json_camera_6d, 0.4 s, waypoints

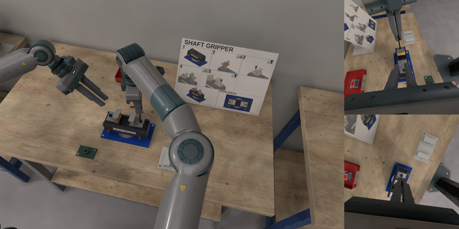R -127 -21 903, -3 56 83, -1 83 -56, 5. L -269 -55 917, 59 57 57, -25 80 -55, 20. Base. Camera 941, 3 -56 -83
{"right": {"position": [-0.127, -0.021, 0.903], "rotation": [1.000, 0.027, 0.014, -0.014, 0.830, -0.558], "gripper": 0.005}, "left": {"position": [-0.269, -0.055, 0.917], "rotation": [0.769, -0.181, -0.613, -0.246, 0.801, -0.545], "gripper": 0.020}, "base": [0.000, 0.000, 0.000]}

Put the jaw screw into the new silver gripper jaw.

{"right": {"position": [-0.127, -0.021, 0.903], "rotation": [0.522, -0.700, 0.487, 0.852, 0.448, -0.271], "gripper": 0.000}, "left": {"position": [-0.269, -0.055, 0.917], "rotation": [0.769, -0.181, -0.613, -0.246, 0.801, -0.545], "gripper": 0.020}, "base": [0.000, 0.000, 0.000]}
